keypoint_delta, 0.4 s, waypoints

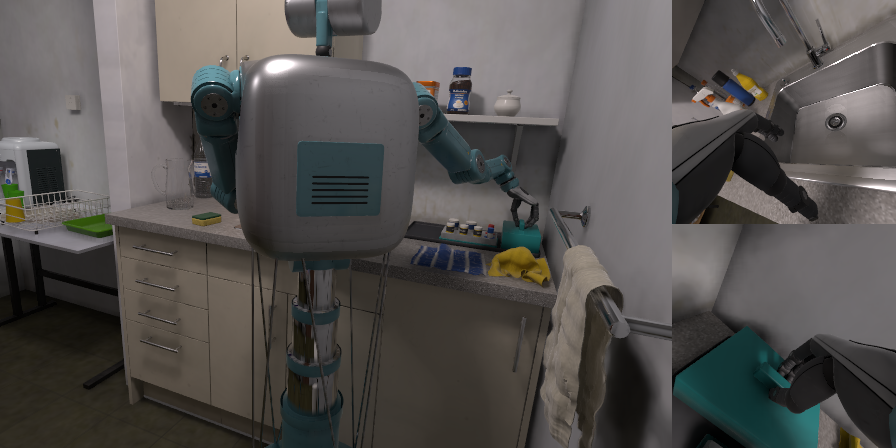R 681 327 1416, 0 100 -1, 93 -1 -38, 10, tips 15 33 124, 22 57 125, 4 58 124. L -98 270 1378, 0 100 0, 26 0 -96, 96, tips 15 12 123, 21 -106 124, 4 -106 125. Base. Camera 706, 1 25 97, 100 -5 0

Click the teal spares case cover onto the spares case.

R500493500509500495491500503t503529487i498481492m501490495 B500500500
